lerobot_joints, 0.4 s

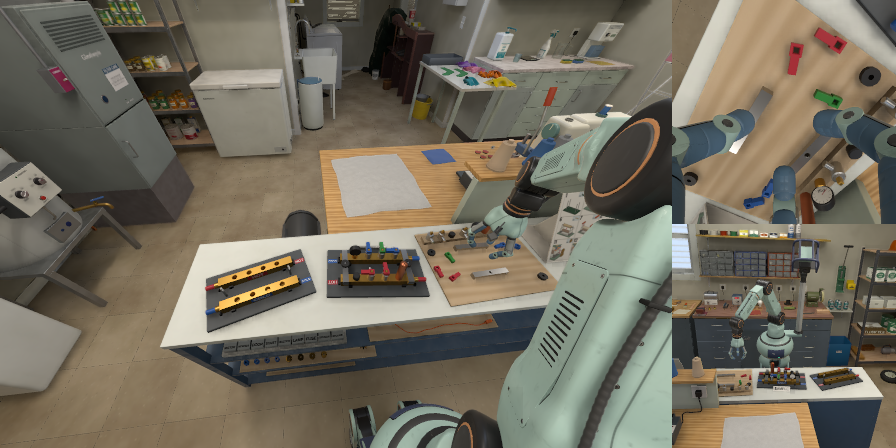R joints 35 25 97 5 52 -43, 411 -290 177, 0 0 -100, 100 8 0, 48, tips 0 -32 147, 28 16 147, -27 16 146. Torso joints 284. Base. Head -6 47. Camera 51 202 715, 68 -7 -73, -11 -99 0
{"j1.pos": 34.9, "j2.pos": 25.1, "j3.pos": 97.0, "j4.pos": 5.3, "j5.pos": 51.7, "j6.pos": -42.7, "grip.pos": 34, "thumb_x.pos": 0.0, "thumb_y.pos": -32.2, "thumb_z.pos": 146.7, "index_x.pos": 27.6, "index_y.pos": 16.2, "index_z.pos": 146.6, "middle_x.pos": -27.3, "middle_y.pos": 16.0, "middle_z.pos": 146.2, "t1.pos": 284.5, "forward.pos": 0.0, "left.pos": 0.0, "turn_left.pos": 0.0, "pan.pos": -6.1, "tilt.pos": 47.0}

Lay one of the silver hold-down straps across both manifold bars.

{"j1.pos": 41.7, "j2.pos": 36.3, "j3.pos": 86.3, "j4.pos": 5.9, "j5.pos": 51.7, "j6.pos": -48.5, "grip.pos": 34, "thumb_x.pos": 0.0, "thumb_y.pos": -32.1, "thumb_z.pos": 146.8, "index_x.pos": 27.6, "index_y.pos": 16.3, "index_z.pos": 146.5, "middle_x.pos": -27.6, "middle_y.pos": 16.1, "middle_z.pos": 146.3, "t1.pos": 284.5, "forward.pos": 0.0, "left.pos": 0.1, "turn_left.pos": 0.0, "pan.pos": -6.2, "tilt.pos": 47.0}
